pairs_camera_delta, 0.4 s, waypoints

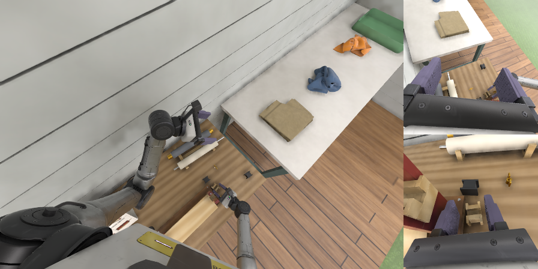R 99 330 872, -68 -44 59, 68 -69 27, 45. L 24 -25 535, 87 3 49, 17 92 -36, 94. Base. Camera 1001, 0 -36 -93

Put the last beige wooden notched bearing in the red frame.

R: position x=-3 y=+7 z=+24 rotation rx=-0.1 ry=+0.1 rz=+0.0 | L: position x=+0 y=+0 z=+0 | base forward=+0 left=+0 turn_left=+0.0
